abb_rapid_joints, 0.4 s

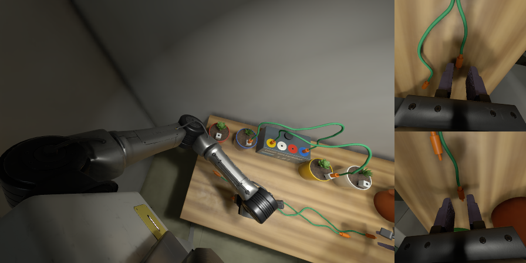R joints 48 48 -42 48 61 -82 50, 567 -575 74, 0 0 -100, 86 50 0, 25. L joints 47 0 -88 102 48 -100 -142, 299 -119 73, 0 0 -100, -86 -52 0, 25. Torso joints 388. Head 45 69. Camera 199 39 731, 26 26 -93, 71 -71 0
T_ROB_R: MoveAbsJ [48.4,47.7,-42.3,47.9,61.2,-82.4,50.4], vmax, fine, tool0;
T_ROB_R: g_MoveTo 25.2;
T_ROB_L: MoveAbsJ [47.3,0.3,-87.7,101.9,48.4,-99.7,-141.6], vmax, fine, tool0;
T_ROB_L: g_MoveTo 25.4;
Set_torso [387.7];
Set_head [45.0,68.8];

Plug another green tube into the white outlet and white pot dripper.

T_ROB_R: MoveAbsJ [48.1,45.4,-42.4,42.9,60.5,-79.4,48.0], vmax, fine, tool0;
T_ROB_L: MoveAbsJ [46.0,0.6,-89.5,99.3,46.5,-96.5,-142.9], vmax, fine, tool0;
